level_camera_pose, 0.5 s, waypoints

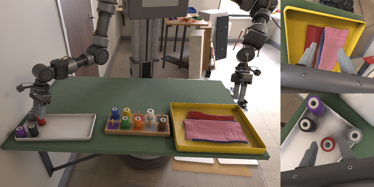R -485 594 700, -23 93 -29, -78 0 62, 47. L 493 526 759, -8 90 -44, -4 -44 -90, 50. Base. Camera 664, 1 55 83, 100 -1 0
R379649425477593471422500562047 L623631440492590456496456410050 B500500500

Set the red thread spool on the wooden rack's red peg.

R379655425
